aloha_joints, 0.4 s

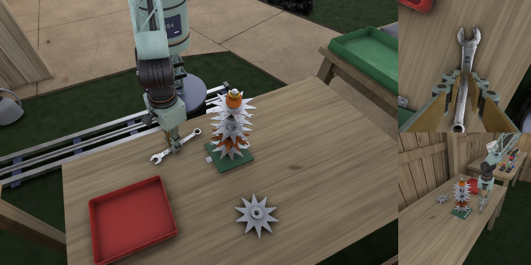R joints 17 59 92 0 30 -122, 844 -244 25, 0 0 -100, -97 -25 0, 20. Torso joints 164. Camera 1362 -327 741, -58 21 -79, 39 92 -4
[0.292, 1.027, 1.600, 0.001, 0.515, -2.121, 0.11, 0.164]

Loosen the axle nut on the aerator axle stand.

[0.291, 0.950, 1.610, 0.001, 0.581, -2.120, 0.05, 0.165]
